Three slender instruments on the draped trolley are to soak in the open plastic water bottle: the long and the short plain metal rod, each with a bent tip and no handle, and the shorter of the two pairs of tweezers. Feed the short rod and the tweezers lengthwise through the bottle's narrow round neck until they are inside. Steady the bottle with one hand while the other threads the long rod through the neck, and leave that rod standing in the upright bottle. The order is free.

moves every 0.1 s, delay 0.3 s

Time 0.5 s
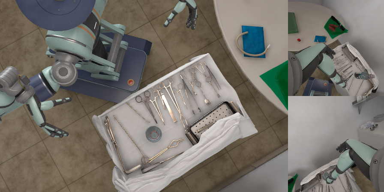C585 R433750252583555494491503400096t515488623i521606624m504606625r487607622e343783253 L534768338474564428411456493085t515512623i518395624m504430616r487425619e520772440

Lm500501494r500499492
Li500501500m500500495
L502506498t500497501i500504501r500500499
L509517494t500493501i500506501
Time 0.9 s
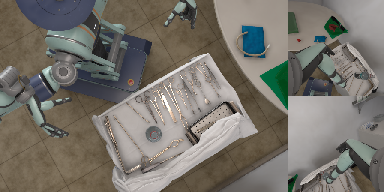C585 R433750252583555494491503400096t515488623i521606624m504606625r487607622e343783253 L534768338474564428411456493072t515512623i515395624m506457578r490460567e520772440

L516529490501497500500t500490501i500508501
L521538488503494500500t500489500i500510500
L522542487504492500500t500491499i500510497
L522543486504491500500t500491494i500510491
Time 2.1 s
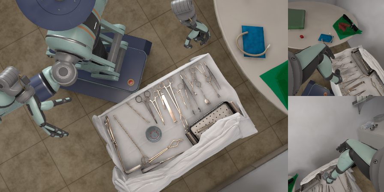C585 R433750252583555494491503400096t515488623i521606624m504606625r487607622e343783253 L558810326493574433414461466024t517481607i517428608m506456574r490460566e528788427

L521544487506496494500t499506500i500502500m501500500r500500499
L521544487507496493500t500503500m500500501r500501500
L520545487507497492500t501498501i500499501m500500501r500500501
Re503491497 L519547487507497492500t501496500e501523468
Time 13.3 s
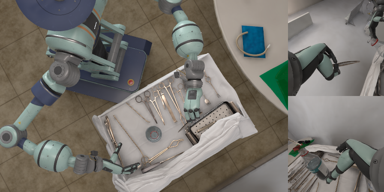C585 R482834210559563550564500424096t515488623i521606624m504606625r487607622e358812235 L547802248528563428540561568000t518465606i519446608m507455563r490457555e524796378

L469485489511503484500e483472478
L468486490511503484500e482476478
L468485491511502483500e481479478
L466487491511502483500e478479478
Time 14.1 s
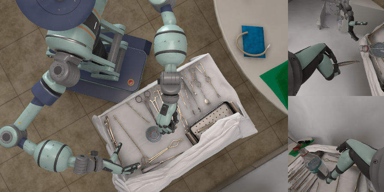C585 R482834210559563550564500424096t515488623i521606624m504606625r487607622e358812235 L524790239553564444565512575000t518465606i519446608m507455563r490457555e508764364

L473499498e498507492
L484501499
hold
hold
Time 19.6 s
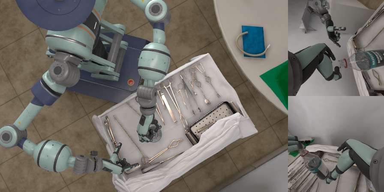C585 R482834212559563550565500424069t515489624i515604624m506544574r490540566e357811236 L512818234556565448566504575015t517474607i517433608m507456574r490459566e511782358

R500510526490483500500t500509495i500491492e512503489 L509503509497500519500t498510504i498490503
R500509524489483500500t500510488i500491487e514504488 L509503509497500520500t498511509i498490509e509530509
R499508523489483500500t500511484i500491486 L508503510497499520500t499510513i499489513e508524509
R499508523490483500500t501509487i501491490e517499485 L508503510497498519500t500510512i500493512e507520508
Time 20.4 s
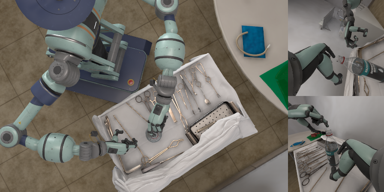C585 R482844236536578552590484460027t516517607i516574608m506544574r490540566e359813235 L518821243516579441552544573049t515497623i515410624m507456574r490459566e520795370

R500508520490483500500t501506500i501495500 L507504509498495519500t499508499i501493499e502525506
R500508520490483500500t500504500 L507503508498495519500e501521505
R499511519490483500500t499496499i500498499r500500499 L505507508498495519500e501524504
R500510518489483500500t500498499i501496499m500500497r500500497 L506504508498494519500e500525506
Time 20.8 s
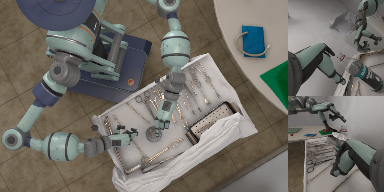C585 R482847243526584547597480483012t517528606i517566608m506544574r490540566e363813231 L521822246499579439536557574068t516509624i515396624m507456574r490459566e523801374

R500511518490484500500t501500500i500499500m499500500r500499500 L505506508499493519500e500523505
R499511518490484500500t501503501m500500501r500500501 L504505508500493518500e500518504
R499513519489483500500t500501501 L503507508500492518500e500519506
R499513518489483500500t500501499i500498499m500500499r500500499 L503504507500492518500e500515506
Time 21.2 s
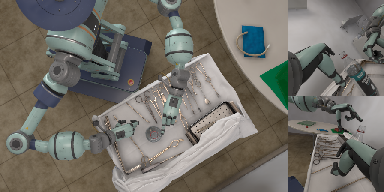C585 R482852251514592537597480513010t517528606i518561607m506544572r490540565e368812227 L524825249481574436509567574071t515512623i516396624m507456574r490459566e524807378

R499514517490483500500t500501500i500501500m500500501r500500501 L503505507500491518500
R499515516490483500500t500501500i500499500m500500501r500500501 L502506507501491517500
R500516516489483500500t500503499i500498499m500500498r500500498 L501505507501491517500
R499518515490484500500t500501500i500500501m500501500r500500499 L500505507502491517500
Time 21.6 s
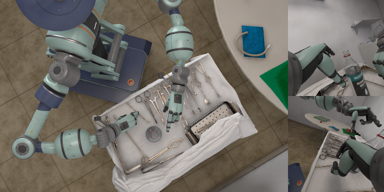C585 R482858258507596527592484536008t518529606i518561607m506543573r490540565e376809223 L526827251471569433486566574071t515512623i516396624m507456574r490459566e525810383

R499520514490484500500m500500501r500500501 L501505507502490517500
R499521512491486500500i500502501 L500505507503489516500
R498522509492487500500r500500501e528492490 L499506507503489516500e501492502
R498520506494490500500e533493490 L499505507504489516500e500496501
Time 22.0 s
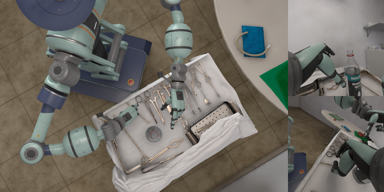C585 R482865263502599513580491559006t518532606i518561608m506544573r490540565e386805218 L527830254464562430460558571071t515512623i516396624m507456574r490459566e527805386

R499517503495492500500 L498506506504489516500
R499513502497495500500 L498505506504489516500
R499506501498498500500 L497506506505489516500e499497499
L496506506505488516500
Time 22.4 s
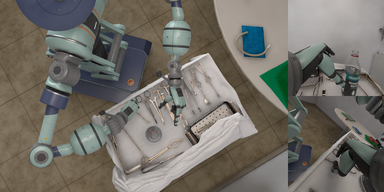C585 R482875266500600501568499573007t518531606i518563608m506543574r490540566e394804215 L528833257462555426434540564071t515512623i516396624m507456574r490459566e528799388

R498499501500500500500e515496497 L495506506506488515500e500503499
Re512499497 L496507507506489514500e500504499
Re513499497 L495506506506490513500e499501498
L493507505505491511500e499502496
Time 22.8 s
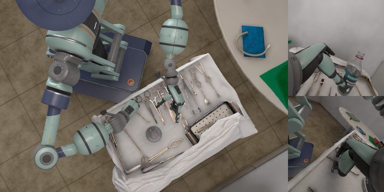C585 R482877266500600500566500575007t518531606i518563608m506543574r490540566e396803215 L527836259462552424419521555071t515512623i516396624m507456574r490459566e528797389

L490508503504494507500e499510497
L490508503502497504500e500513498
Re513495497 L494504502e499509498
hold
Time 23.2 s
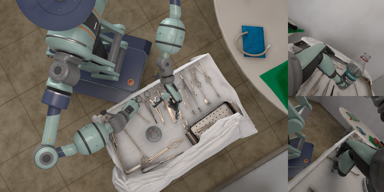C585 R482877266500600500566500575007t518531606i518563608m506543574r490540566e395804215 L525839261464552422410502543071t515512623i516396624m507456574r490459566e528799389

R499498500
hold
hold
hold
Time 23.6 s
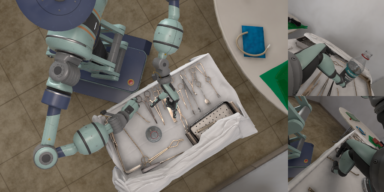C585 R482877266500600500566500575007t518531606i518563608m506543574r490540566e395803215 L524840261464551422409500542071t515512623i516396624m507456574r490459566e528801389

Lm500500501
Li501498500m499499509r500501504
Li503498500m498488533r500502522
Li505499500m498459547r498478548
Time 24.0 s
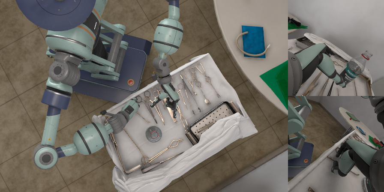C585 R482877266500600500566500575007t518531606i518563608m506543574r490540566e395804215 L524840261464551422409500542071t515512623i516396624m507456574r490459566e528801389

Lm499446537r496442549
Lm500454516r498441529
Lm500475502r500459506
Lm500489499r501482498
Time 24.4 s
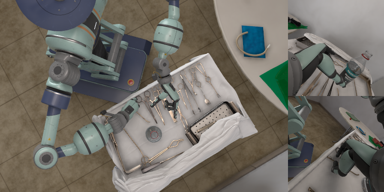C585 R482877266500600500566500575007t518531606i518563608m506543574r490540566e395804215 L524840261464551422409500542089t515512623i520396625m504420623r488437616e528801389

hold
hold
hold
hold
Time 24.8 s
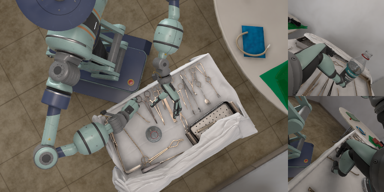C585 R482877266500600500566500575007t518531606i518563608m506543574r490540566e395804215 L524840261464551422409500542096t515512623i521396625m504394625r488395622e528801389

hold
hold
hold
hold
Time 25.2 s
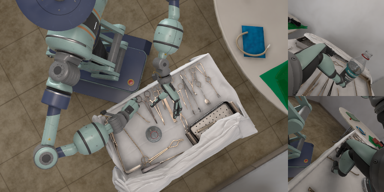C585 R482877266500600500566500575007t518531606i518563608m506543574r490540566e395804215 L524840261464551422409500542096t515512623i521396625m504394625r488394621e528801389

hold
hold
hold
hold
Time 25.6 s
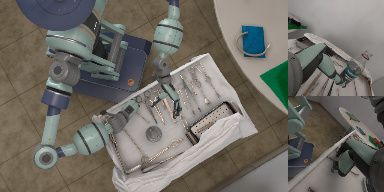C585 R482877266500600500566500575007t518531606i518563608m506543574r490540566e395804215 L524840261464551422409500542096t515512623i521396625m504394625r488394621e528801389

hold
hold
hold
hold
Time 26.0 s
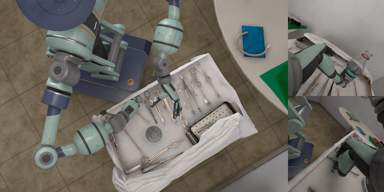C585 R482877266500600500566500575007t518531606i518563608m506543574r490540566e395804215 L524840261464551422409500542096t515512623i521396625m504394625r488394621e528801389

hold
hold
hold
hold
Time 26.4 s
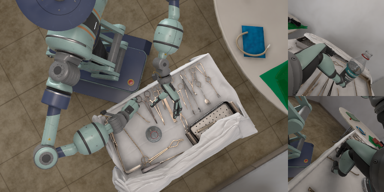C585 R482877266500600500566500575007t518531606i518563608m506543574r490540566e395804215 L524840261464551422409500542096t515512623i521396625m504394625r488394621e528801389

hold
hold
hold
hold
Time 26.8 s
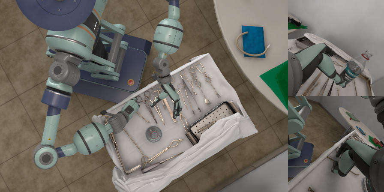C585 R482877266500600500566500575007t518531606i518563608m506543574r490540566e395804215 L524840261464551422409500542096t515512623i521396625m504394625r488394621e528801389

hold
hold
hold
hold
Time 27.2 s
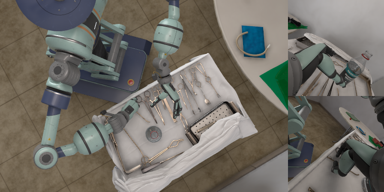C585 R482877266500600500566500575007t518531606i518563608m506543574r490540566e395804215 L524840261464551422409500542096t515512623i521396625m504394625r488394621e528801389

hold
hold
hold
hold
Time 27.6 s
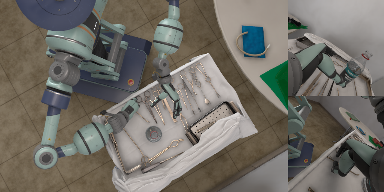C585 R482877266500600500566500575007t518531606i518563608m506543574r490540566e395804215 L524840261464551422409500542096t515512623i521396625m504394625r488394621e528801389

hold
hold
hold
hold
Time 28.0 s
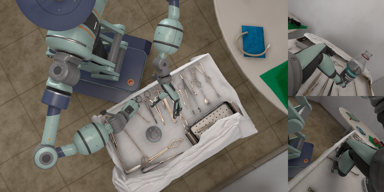C585 R482877266500600500566500575007t518531606i518563608m506543574r490540566e395804215 L524840261464551422409500542096t515512623i521396625m504394625r488394621e528801389

R499501499
R499502497
R499504497
R499505499
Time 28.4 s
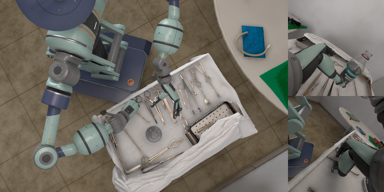C585 R482877266500600500566500575007t518531606i518563608m506543574r490540566e396804215 L524840261464551422409500542096t515512623i521396625m504394625r488394621e528801389

R499505501
R499505501
R500504502
R500504502
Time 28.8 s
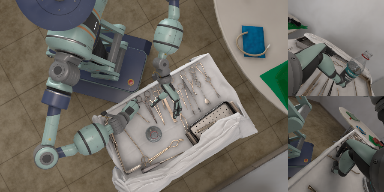C585 R483879265500600500566500575007t518531606i518563608m506543574r490540566e396803215 L524840261464551422409500542096t515512623i521396625m504394625r488394621e528801389

R500504503
R500505503
R501505503
R498499500i499501501 L499499501
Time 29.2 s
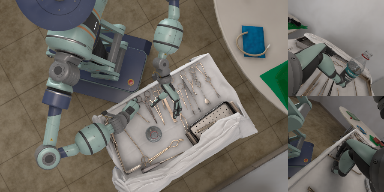C585 R483882266500600500566500575007t518531606i518563608m506543574r490540566e399803214 L524840261464551422409500542096t515512623i521396625m504394625r488394621e528801389

hold
Ri499502501
hold
hold
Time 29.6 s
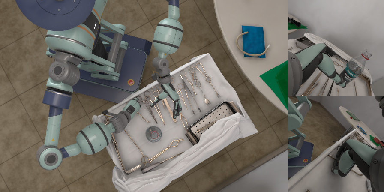C585 R483882266500600500567500575006t518531606i518562608m506543574r490540566e399803214 L524840261464551422409500542096t515512623i521396625m504394625r488394621e528801390

hold
R498500500
R498501500t500502500i500499500
Rt500505500i501496500
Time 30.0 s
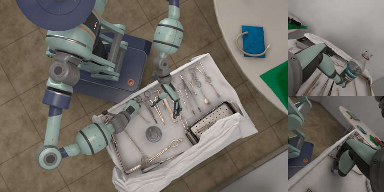C585 R483882266500600500566500575007t518531606i518562607m506543574r490540566e399803214 L524840261464551422409500543096t515512623i521396625m504394625r488394621e528801390

hold
Ri500496500
Ri500496501
Rt500501500i500496501
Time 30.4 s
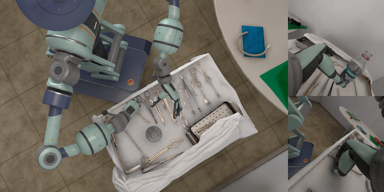C585 R483882266500600500566500575001t518535606i519560607m506543574r490540566e399803214 L524840261464551422409500542096t515512623i521396625m504394625r488394621e528801390

Rt500502500i501496501
Rt500502500i501495500
Rt500503500i500495500
Rt500503500i500497500
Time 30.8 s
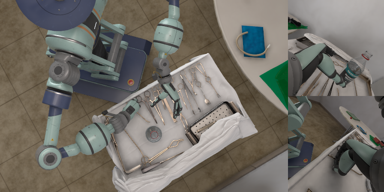C585 R483882266500600500566500575000t518537606i519556608m506543574r490540566e399803214 L524840261464551422409500542096t515512623i521396625m504394625r488394621e528801390

Rt500503498i500497498m500500499r500500499
Rt502513492i503489492m500500497r500500497
Rt503520485i504481485
Rt503522484i505480484m500500497r500500497
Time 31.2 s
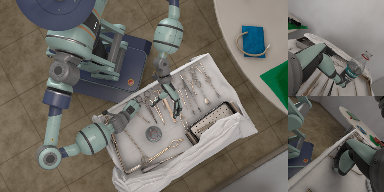C585 R483882266500600500566500575000t517538607i519553608m506543574r490540566e399803214 L524840261464551422409500542096t515512623i521396625m504394625r488394621e528801390

Rt503521485i505479483m500500497r500500497
R498498500t503519487i504481486m500500497r500500497
R498495500t504517489i504483488m500500497r500500497
R498491501t503515491i503485490m500500497r500501497
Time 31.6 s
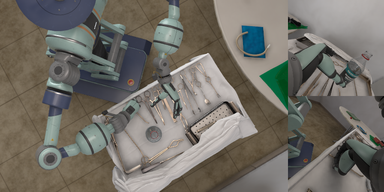C585 R483882266500600500566500575000t517541605i519552607m507543570r490540562e399803214 L524840261464551422409500542096t515512623i521396625m504394625r488394621e528801390

R497488501
R497485501m500501498r500501499
R496482502
R496480502
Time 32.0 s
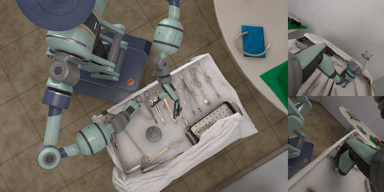C585 R483880266500600500566500575000t517540605i519552607m507544567r490541559e397803215 L524840261464551422409500543096t515512623i521396625m504394625r488394621e528801390

R496480502
R496480502
R496482501
R497488501
